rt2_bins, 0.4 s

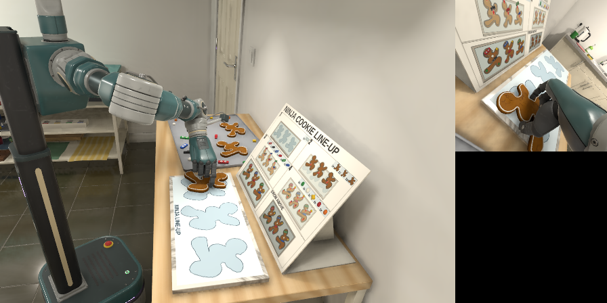R 305 -469 29, -1 -1 -100, -32 -95 1, 37, tips 16 11 124, 15 80 125, 6 45 63, -10 43 56, -22 42 51. Base. Camera -199 -1104 554, 60 65 -46, 75 -66 5

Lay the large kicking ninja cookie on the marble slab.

0 128 128 129 128 128 128 159 129 120 128 127 135 129 128 128 128 128 128 128 128 129 128 128 128 128
